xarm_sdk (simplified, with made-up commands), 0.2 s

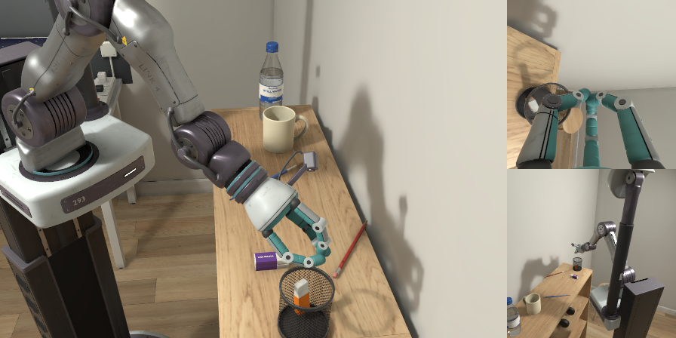R 597 79 1228, 85 12 -51, 38 -82 43, 0, tips 0 -9 119, -1 -1 114, -8 4 119. Camera 798 -318 1679, -52 63 -58, 77 63 0
arm.set_servo_cartesian([597.0, 79.2, 1228.4, 140.1, -47.9, 56.7])
arm.set_gripper_position(0)
arm.move_thumb(0.0, -8.9, 119.5)
arm.move_index(-1.1, -0.7, 113.5)
arm.move_middle(-7.6, 4.4, 119.1)

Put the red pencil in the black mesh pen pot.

arm.set_servo_cartesian([597.6, 78.4, 1228.1, 139.7, -48.1, 57.1])
arm.move_thumb(0.0, -13.9, 123.5)
arm.move_index(11.9, 7.3, 123.5)
arm.move_middle(-11.6, 6.4, 123.1)
